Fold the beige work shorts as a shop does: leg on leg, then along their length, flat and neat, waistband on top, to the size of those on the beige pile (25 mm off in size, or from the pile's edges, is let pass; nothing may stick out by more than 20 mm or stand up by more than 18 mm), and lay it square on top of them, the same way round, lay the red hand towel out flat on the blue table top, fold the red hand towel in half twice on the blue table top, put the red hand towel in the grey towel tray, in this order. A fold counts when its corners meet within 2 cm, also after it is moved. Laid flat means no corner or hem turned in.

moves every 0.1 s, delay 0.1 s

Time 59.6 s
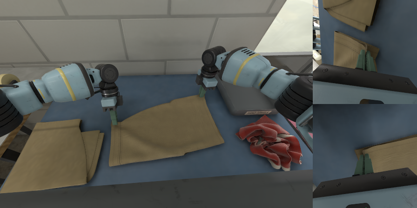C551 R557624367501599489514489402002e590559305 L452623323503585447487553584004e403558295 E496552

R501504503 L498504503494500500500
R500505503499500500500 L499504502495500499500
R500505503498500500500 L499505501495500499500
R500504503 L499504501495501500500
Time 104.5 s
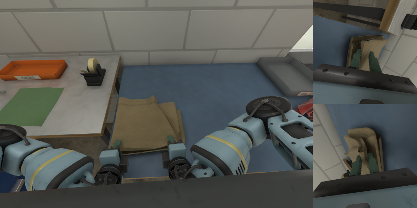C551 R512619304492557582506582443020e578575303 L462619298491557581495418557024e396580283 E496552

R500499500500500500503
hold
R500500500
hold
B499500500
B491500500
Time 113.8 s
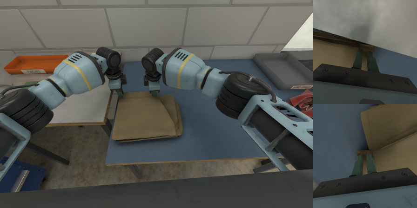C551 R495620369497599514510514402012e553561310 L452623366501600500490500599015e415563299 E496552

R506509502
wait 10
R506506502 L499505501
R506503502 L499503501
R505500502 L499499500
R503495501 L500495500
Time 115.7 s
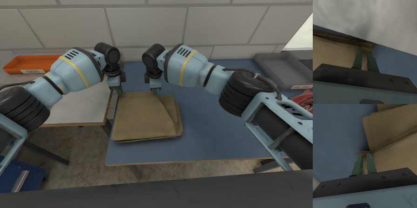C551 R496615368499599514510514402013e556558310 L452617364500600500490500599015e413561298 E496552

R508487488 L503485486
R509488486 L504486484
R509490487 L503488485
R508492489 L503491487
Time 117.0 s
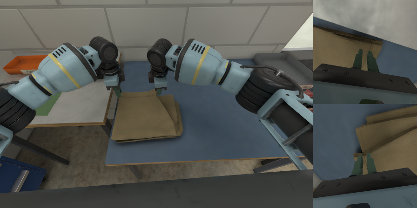C551 R501609360499599514512514402013e566557310 L454610355500600500488500599017e406561296 E496552

R498497501500490498504 L502498491500490500504
R498498501500489498500 L502498490500489500500
R497498501500489498503 L504498489499489500505
R497498502500488499500 L504498488499488500500
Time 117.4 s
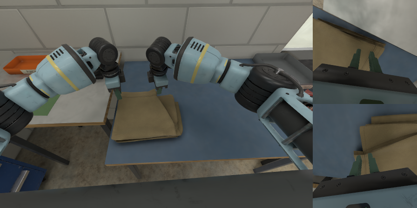C551 R500607361499599514528513405023e564555311 L455608351500600500472500596030e403562295 E496552

R497498502500487499504 L504498487500487500505e495500498
R497498502500487498500 L504498487500486500500
R497498502500486498504 L504498487500486500506
R497499502500485498500 L504499486499485500500
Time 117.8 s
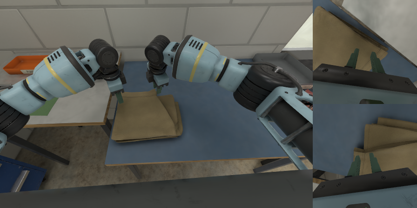C551 R499606362499599514543513411027e563555311 L457608346500600500456500590035e401562294 E496552

R496499503501484498505e496495501 L505499485499484500507
R495499503501484497500e494493501 L505500485500484500500
R495498503500484497504 L505500485500484500506
R495499502500483498500 L505499485500483500500
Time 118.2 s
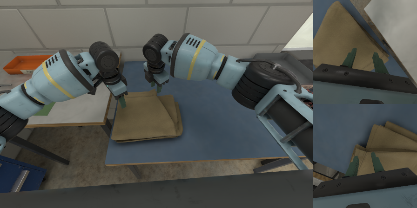C551 R497606363499599514565511425040e560552311 L459607339500600500435500576054e399565292 E496552

R496499503500483498505 L505499484499482500506e496499498
R496500503500483498500 L505500484499482500500e496498498
R494500503500483497500 L506500484500483500504e497501498
R494501503500484497500 L506502482500484500500e496500498
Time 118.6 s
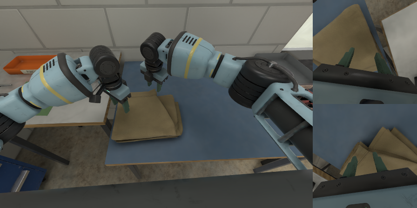C551 R495605364499599514583509444045e557551311 L461607333500600500417500556064e398565291 E496552

R494501504500485498505 L506501482499485500503e495495499
R493501505500485498500 L507501481499485500500e497497499
R492503505500485498500 L508503480500485500504
R491504505501485498500 L507504480500485500500
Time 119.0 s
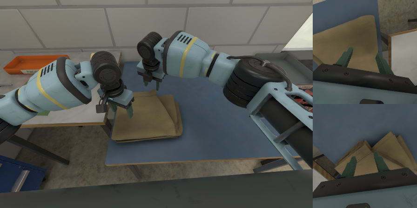C551 R493606366499599513592506462050e554551311 L464607326500600500408500538067e397564291 E496552

R491504505501486498504 L507504481500485500503
R491505505500486498500 L507504481499485500500e499501500
R492505505500486498500 L506505483499486500503e498495501
R494505504500486498500 L505505486500486500500e499497500
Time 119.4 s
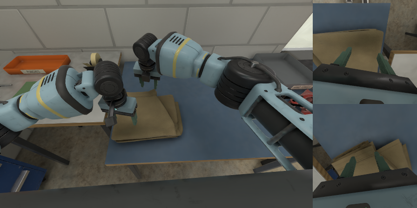C551 R488608368499599514599503486054e546551310 L467609316500600500401500514077e396566290 E496552

R495505503500486498504 L504505489500486500503
R496507502500487498500 L503506491499487500500
R498506501501488498500 L502505495500488500500
R499506501 L501506497500492500500
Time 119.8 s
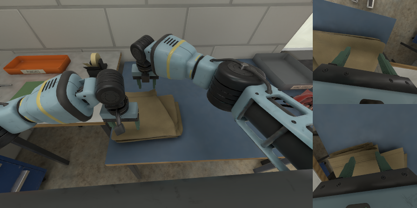C551 R487610370499599514600500506058e543552309 L469611312500600500400500494080e396568289 E496552

R500507500500498500500 L500507498
R500508500 L500507499
R500508500 L500507500
R500509500 L500508500
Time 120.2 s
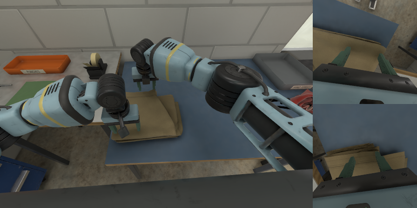C551 R486613370499599514599499510058e543553309 L469614311500600500401500489080e396569289 E496552

R501509500 L500508500
R501509500 L500508500
R501508500 L500507500
R500507500 L500506500
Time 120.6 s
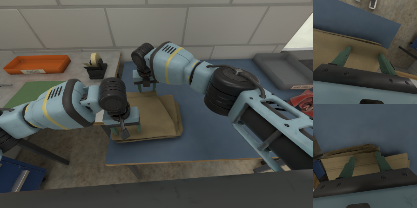C551 R487617370499599514600499510058e542556309 L469618311500600499401500489080e396571288 E496552

R501506500 L500505500
L500504499
hold
L500500500
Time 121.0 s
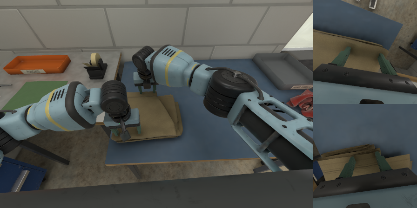C551 R487619370499599514600499510058e542557308 L469619311500600500401500490080e396572287 E496552

hold
R500501500
R500502501 L500501500
R500503501 L500503500
R500504500 L500504500
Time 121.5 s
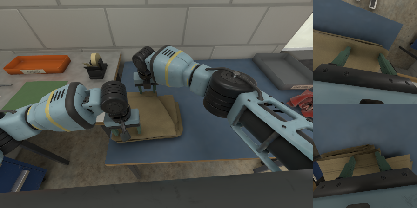C551 R487620370499599514600500510058e542557308 L469620311500600500401500490080e396572287 E496552

R500504500 L500504500
R500504501 L500504500
hold
R499503501 L499503501
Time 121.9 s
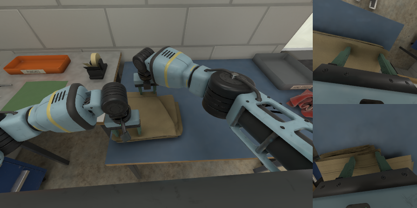C551 R487621370499599514600500510058e541557308 L469621311500600500401500490080e396572287 E496552

hold
R500503501 L499503500
R500504501
L499503501
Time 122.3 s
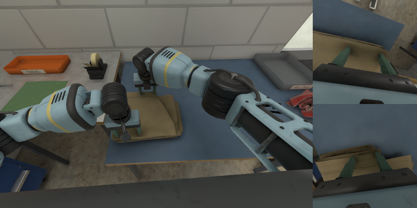C551 R487621370499599514600500510058e541557308 L469621311501600500401500490080e396573287 E496552

hold
R500503501 L499503501
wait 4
R500503501500500500494
hold
hold
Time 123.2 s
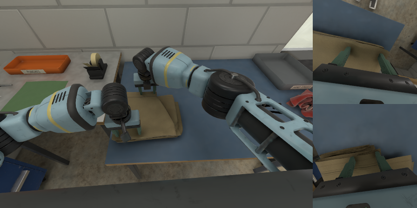C551 R487621370499599514600500510054e541557308 L469621311500600499401500490080e396573287 E496552

hold
R500503501500499500495
hold
hold
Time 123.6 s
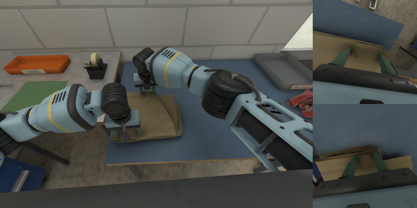C551 R487621370499599514599500511048e541557308 L469621311500600499401500490080e396573287 E496552

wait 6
R500501501
hold
hold
hold
R500500501
hold
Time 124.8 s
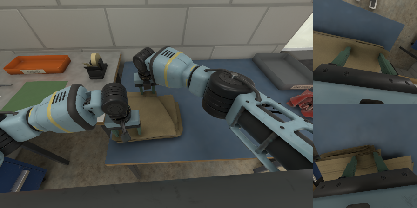C551 R487621370499599514599500511048e541557308 L469621311500600499401500490080e396573287 E496552

hold
hold
R500501500500500500506 L499500501
R500501500500500500511 L499497501
L500493501
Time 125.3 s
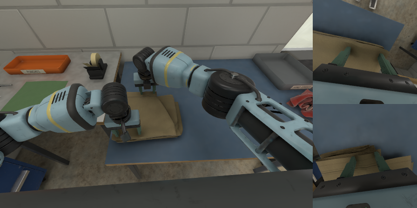C551 R487620370499599514599500510059e541557308 L469621311500600499401500490080e396572287 E496552

L500490500
R500500500 L500487500
R500498500 L500486500
R500491499 L500486500
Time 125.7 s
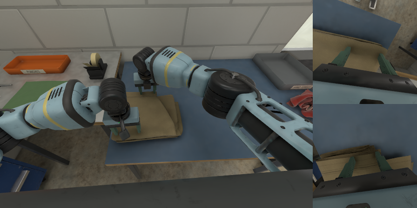C551 R487620370499599514599500511059e541557308 L469616311500600500401500490080e396571288 E496552

R500485498 L500488500
R500480497 L500492500
R500479496 L500495500
R500486498 L500497500
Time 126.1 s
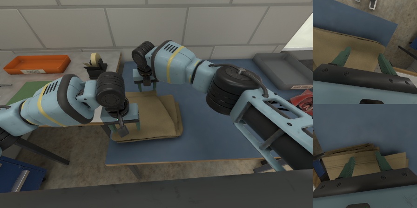C551 R487613369499599514599500511059e543555309 L469612311500600500401500490080e396569289 E496552

R500496499
hold
R500500500
R501501501500501500497
R501505502
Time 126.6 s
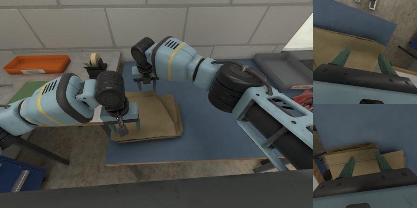C551 R487611369499599514599500510056e545553310 L469611311500600500401500490080e396568289 E496552

R501509502
R502512502
R503513503
R502513502
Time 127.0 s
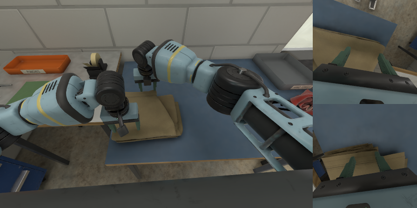C551 R488615370499599514600500510056e544555309 L469611311500600500401500490080e396568289 E496552

R501511501500500500497
R500509500
R500507500
hold
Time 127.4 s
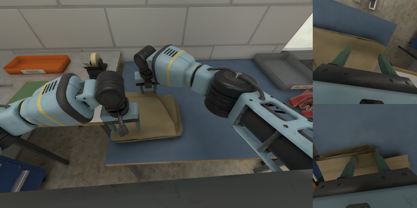C551 R488620370499599514600500510053e543557308 L469611311500600500401500490080e396568289 E496552

hold
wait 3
R500501500
R500502500
R500503500
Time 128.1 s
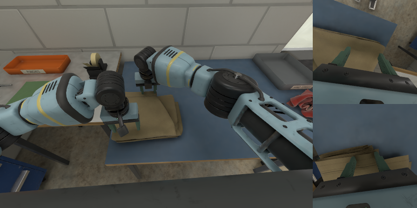C551 R488620370499599514600500510053e543558308 L469611311500600500401500490080e396568289 E496552

R500504500
R500504500
hold
R500503501500500500493
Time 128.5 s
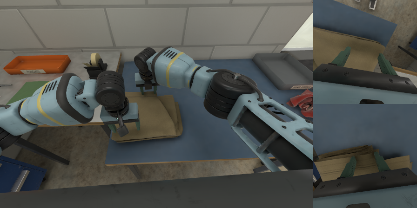C551 R488621370499599514600500510053e543558308 L469611311500600500401500490080e396568289 E496552

hold
hold
hold
R500503500500500499493
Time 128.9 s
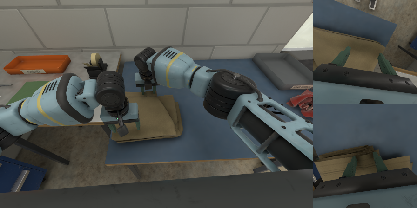C551 R488621370499599514600500510046e542558308 L469611311500600500401500490080e396568289 E496552

R500504500
hold
R501503500500500500500
hold
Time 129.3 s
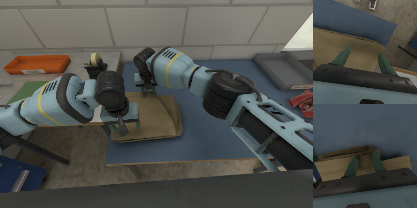C551 R488621370499599514600499510040e542558308 L469611311500600500401500490080e396568289 E496552

hold
R501504500
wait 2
R501502500500500500503
R501499500500500500510
R501495500
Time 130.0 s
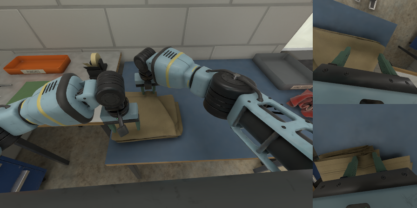C551 R488621370499599514600500510049e542558308 L469611311500600500401500490080e396568289 E496552

R500491500500500500506
R500486499
R500482497500500500504
R500482496
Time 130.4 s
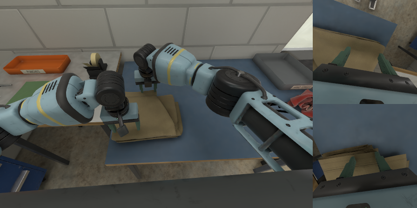C551 R488616370499599514600500510060e544556309 L469611311500600500401500490080e396568289 E496552

R500485496
R500491497
hold
hold
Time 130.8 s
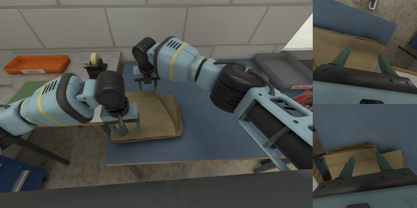C551 R488611368499599514600500510060e547554310 L469611311500600500401500490080e396568289 E496552

hold
R504498499500502500500
R509496498499504500500
R512494498499506501500 L501499500
R513494498499506501500
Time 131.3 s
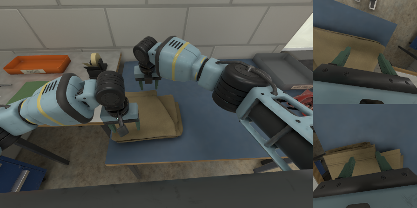C551 R490610368500599514600500507060e549554310 L469611311500600500401500490080e396568289 E496552

R514493497499506501500 L501499500
R515493496499507500500 L501500500
R517493496499508500500 L502500500
R519492496499508501500 L503500500
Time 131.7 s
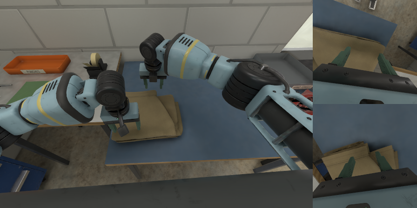C551 R497607366500599512600501496060e558553311 L469611311500600500401500489080e397568289 E496552

R521491495499508501500e524495501 L503499500
R522491493498509501500 L504499500
R522491492498510501500 L504499500
R523491492498510501500 L504500501
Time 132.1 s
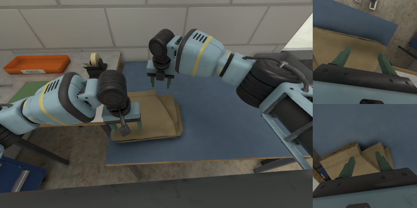C551 R505603364500599511599502485060e566552311 L471611311500600500401500489080e398568290 E496552

R525491492498510501500 L505500501
R527491491498510501500 L506500500
R528491490499510501500 L507500500
R528491490499511501500 L507500500
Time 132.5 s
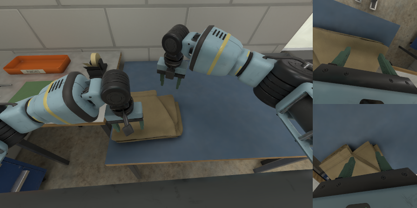C551 R517599360500600508595503468060e580551309 L473610311500600500401500490080e401569291 E496552

R529491489498512501500 L508500501
R530491489498513501500e528495492 L509500501
R533491488498516501500e530494490 L513501501
R535490486498518500500 L518501501
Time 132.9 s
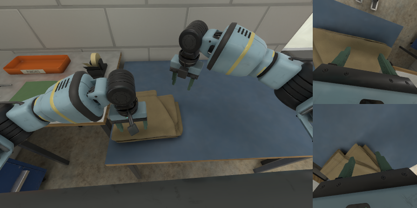C551 R528595356499600507589504454060e589550307 L476610312500600500401500490080e403569292 E496552

R536491484498518500500 L523501501
R538491483497519501500 L526502501
R538491482497519501500 L528503501
R537492482498518500500 L528503501e525498507
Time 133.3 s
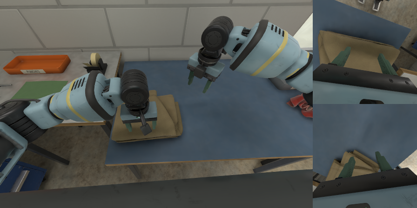C551 R543591349500600504573503431060e603549300 L485611312500600499401500489080e412570295 E496552

R534493482498518500500 L525503502
R531493483498518501500 L522502502
R526494485498517500500 L518503501
R522494486498516500500 L513503501
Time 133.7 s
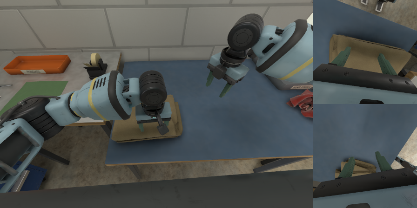C551 R558588341500600501551501414060e615548292 L496613313500600499401500490080e422569298 E496552

R518496487499513500500 L508504500
R517497488500512500500 L507505500
R515497490500511500500 L506505500
R513497490499511500500 L505506500
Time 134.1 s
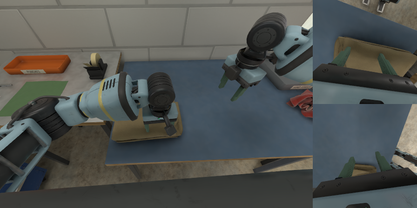C551 R566586336500600500532500405060e622548285 L501614313500600500401500489080e426570298 E496552

R511497491499510500500 L503506500
R509497492500509500500e509495490 L502506500
R508498493500508500500 L502506500
R506499493500508500500 L502505500
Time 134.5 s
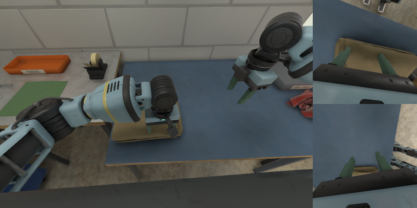C551 R571585332500600500518500402060e626546281 L502617313500600500401500490080e428571298 E496552

R505499494500507500500 L501504500
R504499495500506500500 L501504500
hold
L500501500500501500500
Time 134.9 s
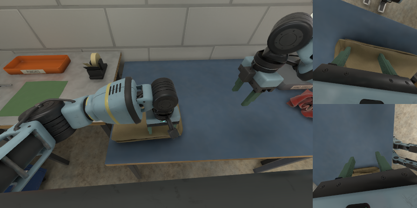C551 R574584329500600500506500400060e629546278 L503619313500600500401500490080e428572297 E496552

R500500500
hold
hold
L500502500
L500503500
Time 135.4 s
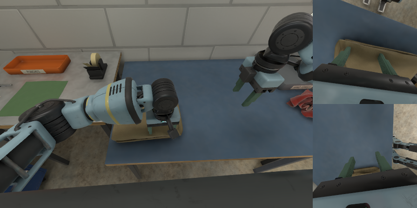C551 R574584329500600500507500400060e629546278 L503619313500600500400500490080e428572297 E496552

L500504500
L500504500
L500504500
L500504500
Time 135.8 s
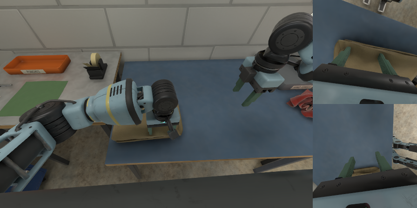C551 R574584329500600500507500400060e629546278 L503620313500600500400500490080e428573297 E496552

hold
L500503500
hold
L500502500
